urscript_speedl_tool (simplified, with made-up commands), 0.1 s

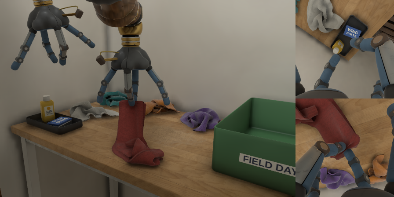R -52 212 813, 1 100 2, 16 -2 99, 2, tips 0 -10 179, 116 0 177, -1 11 179, -116 0 177. L -318 80 884, 10 98 18, 70 5 -72, 41, tips 0 30 179, 146 0 158, 0 -30 179, -144 0 160. Base. Camera 339, 0 25 97, 100 0 0

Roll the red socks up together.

right: speedl(in_tool([-0.022, -0.032, -0.093, -0.14, -0.09, 0.00]), a=5)
right: rq_move(255)
right: set_thumb([0.000, 0.000, 0.000])
right: set_index([0.000, 0.000, 0.000])
right: set_middle([0.000, 0.000, 0.000])
right: set_ring([0.000, 0.000, 0.000])
left: speedl(in_tool([0.000, 0.000, 0.000, 0.00, 0.00, 0.00]), a=5)
left: rq_move(202)
left: set_thumb([0.000, 0.000, 0.000])
left: set_index([0.000, 0.000, 0.000])
left: set_middle([0.000, 0.000, 0.000])
left: set_ring([0.000, 0.000, 0.000])
set_base([0.000, 0.000, 0.00])
